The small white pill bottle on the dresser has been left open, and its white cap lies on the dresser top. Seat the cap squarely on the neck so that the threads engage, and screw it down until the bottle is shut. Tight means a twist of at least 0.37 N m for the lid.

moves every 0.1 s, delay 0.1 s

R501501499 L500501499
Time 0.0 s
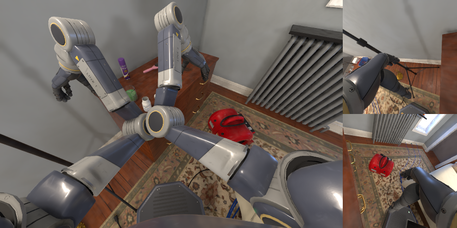C552 R523577368495600507600505507096t515488623i521606624m504606625r487607622l472604602e495573300 L412577338502600502600498502096t515512623i521394624m504394625r487393622l472396602e473587302

hold
Ri501500500r500489501l500498501
Ri502500500m501500500r500458494l502476507 L501500499
Rm502500500r502436467l506446496
Rm502500500r503449447l507439468
Ri501500500r502476456l504462454
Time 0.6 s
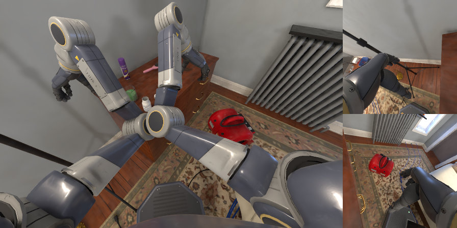C552 R523577368495600507600505507096t515488623i523605624m505606625r488563614l474578609e495573300 L412577338502600502600498503096t515512623i521394624m504394625r487393622l472396602e473586302

Rl502488463
Rl500500483
Rt500501500i500499500m500499500r500501495l501500494 Lt500499500i500501500m500501500r500501500l500501500
R494502501503496500500t500509501i500492501m500491500 L504507500504502499500t500496501i500505501m500505500r500505500l500503502e499505498
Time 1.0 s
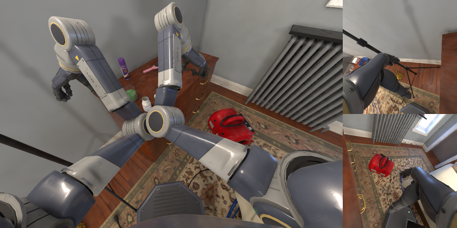C552 R523577368495600507600505507096t515488623i524605624m506606625r490539570l479539562e495573300 L412577338502600502600498503096t515512623i521394624m504394625r487393622l472396602e473586302

R484506505508490499500t500511501i500492501m500488500e488502485 L510517502510506496500i500506501e501515493
R478508508511487498500t500508501i500493501m500495500e485506479 L514522504514509495500t500493501i500506501m500505500r500505500e500525488
R477508509511486498500t500504500i500496500m500496500 L515523505515509495500t500496501i500502500m500501500r500505500l500503501e499527486
R477509509511485498500t500507501i500496500m500497500r500500499 L515524505515509495500t500490502i500504501m500502500l500503502e501526483
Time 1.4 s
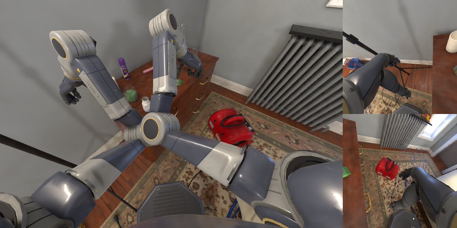C552 R519579370495599514598503517085t515497624i524598625m506597625r490540566l479539559e491576294 L415582339506599511600494496095t515509624i521400625m504398625r487398622l472398604e473594298

R477510510511485497500t500501500i500498500m500497500r501500500 L515525506515509494500t500499500i500501500m500503500e502525481
R477511510510485497500r501500500 L516524506515509494500t500493501i500504501e501525479
R477511510510485497500r500500501 L515524506515509494500t500487501i500507501m500504500
R476512511509485496500r499500500e505521492 L515524507515509495500t500502499i500499499m500501500
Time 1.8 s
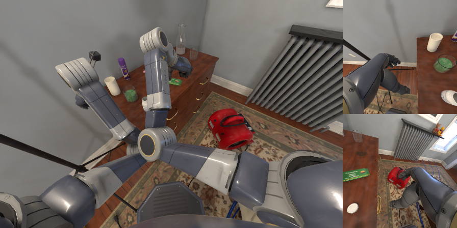C552 R507583377494595529591493541078t515501625i524594626m506594625r491540566l479539559e489584287 L423593343519592534597488478084t515501625i521404626m504402625r488402622l472401605e474607289

R476513512508484496500 L516524507515509495500t500499500i500501500m500502500
R476514513507484496500 L516524507515509494500t500510498i500495499m500499500
R476515513507484495500 L515523508515509494500
R476516513506483495500 L515523508515509495500e485526462
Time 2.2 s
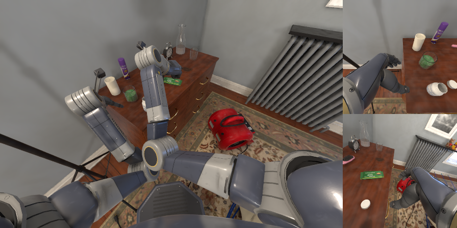C552 R496588383492592539578482560080t515500624i524594626m506594625r490540566l479539559e491593283 L430603347532580550592487462079t515499625i521405626m504404625r488402622l472402605e474619274

R477517513504483495500 L515524509515509495500e480525458
R478519514503483495500 L516524509515509494500
R480521514502483495500 L516523510515509494500
R482522514500483495500 L516523511515509495500
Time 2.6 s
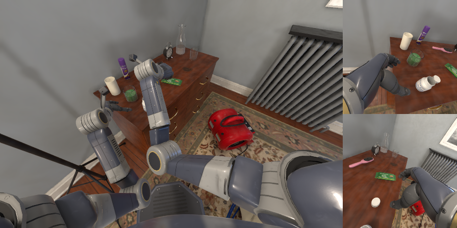C552 R485595390489590542558472576080t515500624i524594626m506594625r490540566l479539559e494599282 L437613352546565561584490447086t515504624i521403626m504403625r488402622l472402605e465630254

R484524514499482495500 L517523512515509495500
R488526514499483496500 L516522513515509494500
R492526512499484497500 L516521514514509494500
R496519508499488498500 L511515510510506496500
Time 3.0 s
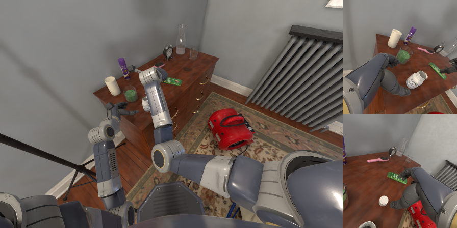C552 R478606396485592538534469589080t515500624i524594626m506594625r490540566l479539559e497602284 L444621358560546566575496434086t515504624i521403626m504403625r488402622l472402605e453635239

R500508503500495500500 L505507504
hold
hold
hold
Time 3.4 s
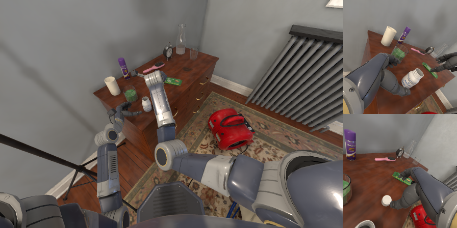C552 R476611398483592535524469592080t515500624i524594626m506594625r490540566l479539559e499603285 L447624360565537566572500430086t515504624i521403626m504403625r488402622l472402605e450635236

L501502499
R501501499
R501502499
hold
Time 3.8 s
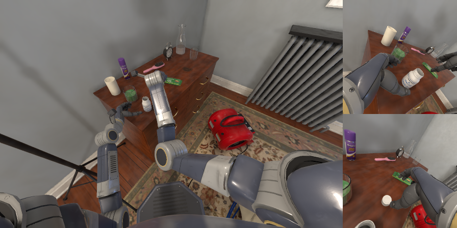C552 R476611398483592535524469592080t515500624i524594626m506594625r490540566l479539559e499603285 L447625360565538566572499430086t515504624i521403626m504403625r488402622l472402605e450635236

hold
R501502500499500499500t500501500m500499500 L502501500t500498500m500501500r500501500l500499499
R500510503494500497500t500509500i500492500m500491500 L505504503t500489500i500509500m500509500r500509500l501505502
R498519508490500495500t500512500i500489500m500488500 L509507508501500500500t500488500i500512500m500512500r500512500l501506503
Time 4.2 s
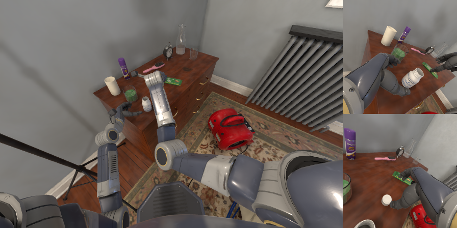C552 R476611398483592535524470592079t515500624i524594626m506594625r490540566l479539559e499603285 L447625361565538566572499430086t515503624i521403626m504403625r488402622l472402605e450635236

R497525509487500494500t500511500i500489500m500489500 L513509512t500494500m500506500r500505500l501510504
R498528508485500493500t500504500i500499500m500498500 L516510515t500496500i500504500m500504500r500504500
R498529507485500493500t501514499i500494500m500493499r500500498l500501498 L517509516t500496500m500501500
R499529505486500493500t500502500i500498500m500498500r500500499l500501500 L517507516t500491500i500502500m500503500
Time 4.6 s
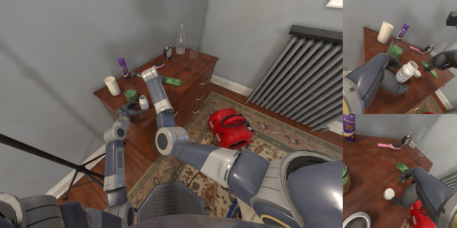C552 R476622401492598516522486597056t515511624i523583626m506582625r490540566l479539559e500595295 L452628366565537567572500430065t515494624i521415626m504412625r488411622l473411609e453635239

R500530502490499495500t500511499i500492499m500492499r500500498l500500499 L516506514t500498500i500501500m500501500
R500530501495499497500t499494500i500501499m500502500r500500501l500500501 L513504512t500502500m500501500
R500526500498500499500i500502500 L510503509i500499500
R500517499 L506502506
